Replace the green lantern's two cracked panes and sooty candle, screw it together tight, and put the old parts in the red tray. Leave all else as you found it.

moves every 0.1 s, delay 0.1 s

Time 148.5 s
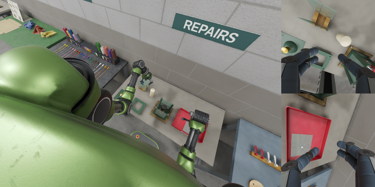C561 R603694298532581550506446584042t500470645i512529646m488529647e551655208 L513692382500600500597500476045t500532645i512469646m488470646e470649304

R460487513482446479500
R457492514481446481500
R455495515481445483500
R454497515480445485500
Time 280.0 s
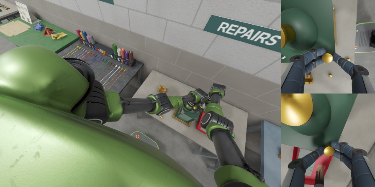C561 R639705327503600508526492596014t500484645i512515645m488516646e593622271 L596705317507600505424508436014t500517644i512486645m488485645e528621297

R499497499500581501500 L497498502501581501500
R499497500500581501500 L497498502501580501500
R499498499501581501500 L498498502501580501500
R500498500501581501500 L498498502502580500500
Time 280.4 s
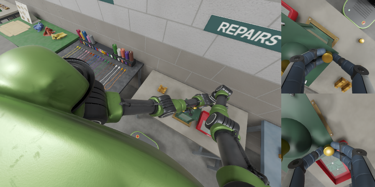C561 R639705326508600503589492545014t500483645i512514645m488515646e598621269 L596705317508600498401508514014t500517644i512486645m488485645e530619293

R500498499502581501500 L499498502502581500500
R500498500502581501500 L499498502502581500500
R500498499502581501500 L499498501502581500500
R500498499502581501500 L499498501502580500500
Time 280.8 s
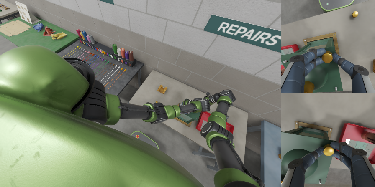C561 R639705327508600496593491465014t500483645i512514645m488515646e595630260 L596705317505600493444508583014t500516644i512486645m488485645e522630286

R500498499502581501500 L499498500502580500500
R500498499502582500500t500515494i500493497m500491496 L500498500502580500500
R500498499502581500500 L499498499501580500500
R500498499502579499500 L500498499501578499500
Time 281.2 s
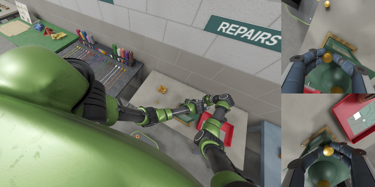C562 R639705326502600492536491407014t500483645i512514645m488515646e587639250 L596705317498600492524508597014t500516644i512486645m488484645e510640283

R500498499502570499500 L499498499501570499500
R500498499502558498500 L499498499501557498500
R500498499502539498500 L499498499501538498500
hold
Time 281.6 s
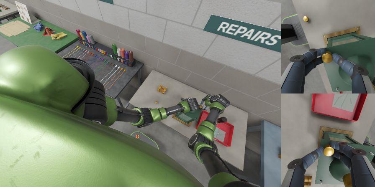C561 R639705326497600493466492406014t500483645i512514645m488515646e580644246 L596705317494600496581508558014t500516644i512486645m488484645e502644283

L499497499500509499500
Lt500491497i500506498m500506498
hold
hold
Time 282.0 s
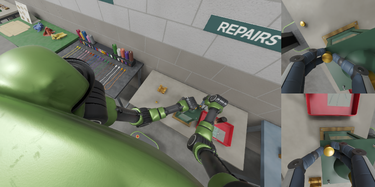C561 R639705327497600494454493411014t500483645i512514645m488515646e579645246 L596705317494600497588507547015t500517645i512486646m488484645e501645284

R499497499500497500500t500511496i500494498m500492497 L498498499500498500500t500493498i500505499m500505499
R499497499500492500500t500504499i500498499m500497499 L498498500500493500500t500498499i500502499m500502499
R498497499500482500500t500499500i500501500m500501500 L498497500500482500500t500501500i500499500m500499500
R498496499500469500500t500498500i500502500m500502500 L498497500500469500500t500502500i500498500m500498500
R498496499500452500500t500497500i500503500m500504500 L497497500500452500500t500503500i500497500m500497500
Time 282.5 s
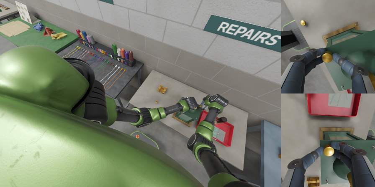C561 R639705327497600493460493409016t500482645i512515645m488516646e579645246 L596705317494600496585507553017t500518645i512485646m488483646e501645284

R498496500501438500500t500497499i500504500m500504500 L497497500500438500500i500497500
R498496500501428500500 L497497500500428500500
R497497501501423500500 L498497501501423500500
R498496501502420500500 L499496500501421500500
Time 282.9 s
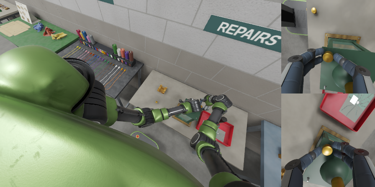C561 R639704326502600492523492403025t500477645i512519645m488520646e586641250 L596704317497600492535508593023t500521645i512482646m488480646e508641284

R498496501502420501500t500501500 L499496501502420500500
R498495500501420501500 L498496501502420500500t500501500i500498500m500499500
R497495500501420501500 L497496500501420500500t500502500i500497500m500498500
R497495499500420501500 L497496500501420501500
